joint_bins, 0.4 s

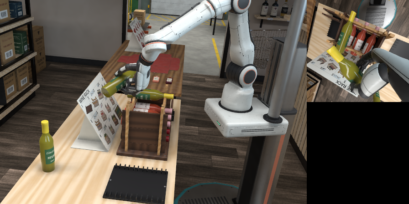R joints -15 11 110 -54 62 -134, 640 -33 359, 73 -55 -40, -46 3 -89, 51, tips 23 31 176, 34 103 178, 9 103 178, -15 61 80, -31 59 72. Torso joints 584. Base. Camera 796 1380 897, -20 -89 -41, -98 19 6

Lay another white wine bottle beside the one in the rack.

149 111 138 181 120 156 67 128 128 128 128 128 128 128 128 128 128 128 128 128 128 128 128 128 128 128
